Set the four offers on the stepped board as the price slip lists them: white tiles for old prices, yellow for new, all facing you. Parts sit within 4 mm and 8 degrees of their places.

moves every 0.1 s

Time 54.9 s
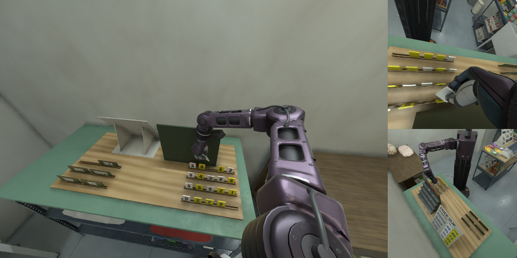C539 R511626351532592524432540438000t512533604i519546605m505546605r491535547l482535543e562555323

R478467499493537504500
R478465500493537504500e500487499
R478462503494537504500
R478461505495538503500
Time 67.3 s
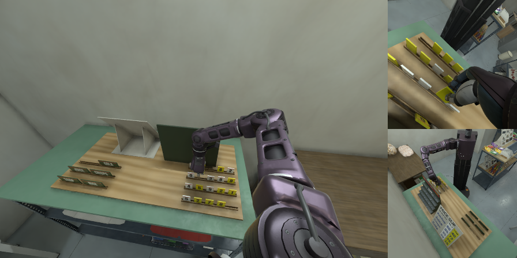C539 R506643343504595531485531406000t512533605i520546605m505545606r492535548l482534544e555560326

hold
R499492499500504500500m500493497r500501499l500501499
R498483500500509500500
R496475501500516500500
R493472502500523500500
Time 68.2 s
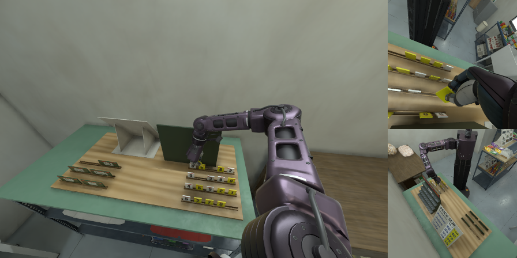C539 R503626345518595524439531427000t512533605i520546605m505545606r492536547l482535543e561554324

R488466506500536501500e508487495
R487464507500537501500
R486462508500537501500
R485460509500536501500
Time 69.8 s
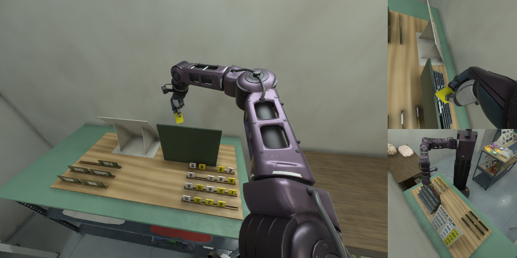C539 R479583380514595473456530584000t512533605i520546605m505545606r492536547l482535543e534533328

R482535521500536501500
R483545511501534501500
R486551502501528501500
R489549496501521502500
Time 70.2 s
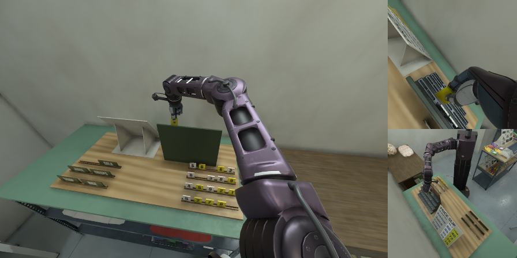C539 R472598386500595470496530595000t512533605i520546605m505545606r492536547l482535543e522540329

R493539495501513501500
R497527496
R499514497501502500500
hold
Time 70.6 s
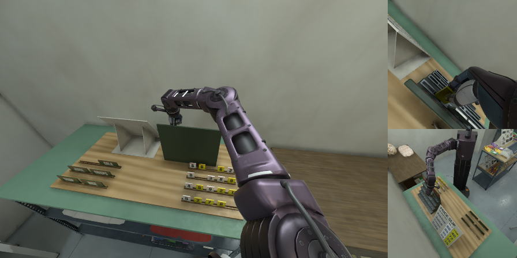C539 R470610385495595471507530595000t512533605i520546605m505545606r492536547l482535543e519545330

hold
hold
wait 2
R499499500500501499500
R499499502500503498500
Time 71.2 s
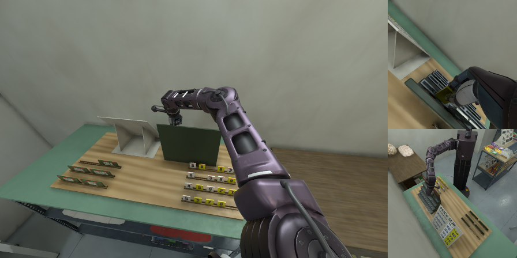C539 R470611385495596471508529595000t512533605i520546605m505545606r492536547l482535543e519545330

R499499502500503498500t500510497
R499500501
R500502500
R500503498
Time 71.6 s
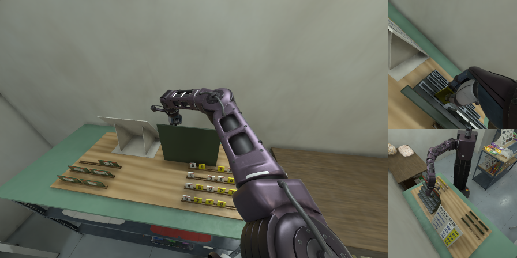C539 R470611386496596471511529595000t512532605i520545605m505544606r492536547l482535543e517546330

R500504498
R500504498
R499503497
R499501495
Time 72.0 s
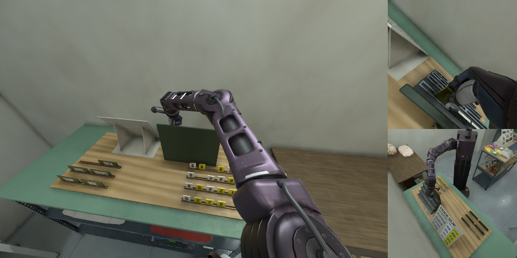C539 R469613386496596471511529595000t512532605i520545605m505544606r492536547l482535543e517547330

R499501493
R500501493
R499502493
R499502494
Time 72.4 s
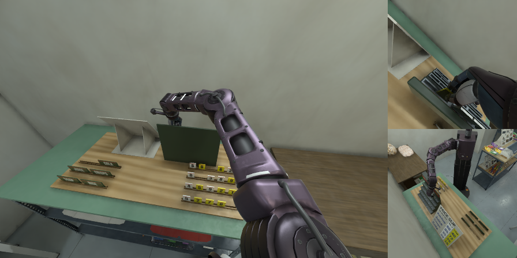C539 R469614384496596471511529595000t512532605i520545605m505544606r492536547l482535543e518547330

R499502494
hold
hold
hold
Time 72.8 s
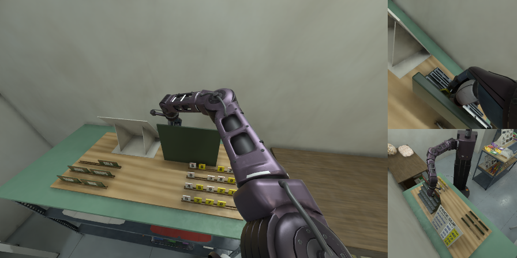C539 R469614383496596471511529595000t512532605i520545605m505544606r492536547l482535543e518546330

hold
Rt501510497i499497499m500495498
Rt500504499i500499500m500498499
Rt500499500i500501500m500501500
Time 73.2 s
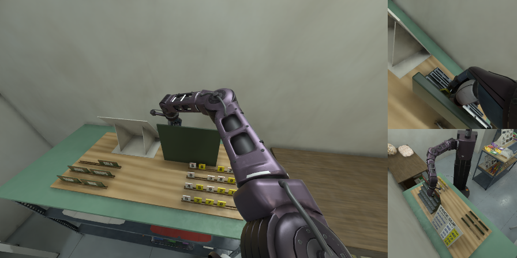C539 R469614383496596471511529595001t512531605i520545605m505545606r492536547l482535543e518546330

Rt500497500i500503500m500503500
Rt500495500i500505500m500505500
Rt500493499i500509500m500510499r500499503l500499502
Rt500495499i500505500m500507499l500499504
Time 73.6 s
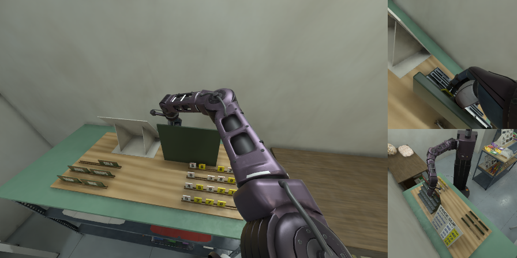C539 R469614383496596471511529595015t512525605i520552605m505552605r492535549l482534544e518546330

Rt501498499i500503500r500498504l501498504
R500498498r500499505l500500501
R500490498t501501500m500499500l501499502
R500480499
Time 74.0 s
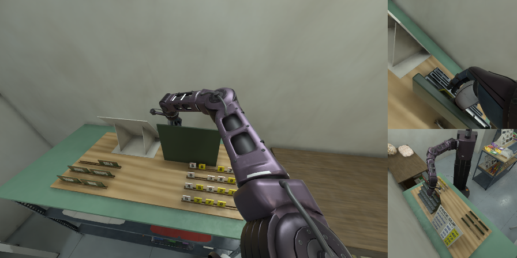C539 R469612383496596471511529595016t513525604i520554605m505554605r492534554l482533547e519546330

R501465502500497501500r500500502
R503453505500492501500l500500501
R508445504500483503500l500500501
R512446499500473504500
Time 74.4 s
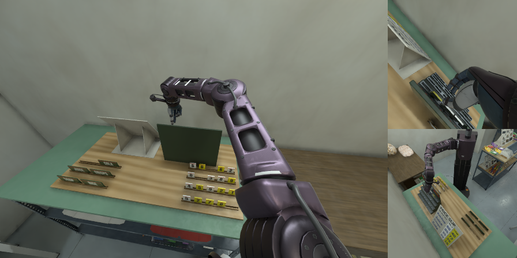C539 R471594385498596470495529595016t513525604i520554605m505553605r492534556l482532549e522540329

R515459488499466504500l500500501
R515475477499463504500e538492497
R515492468498462503500
R514503463498462502500
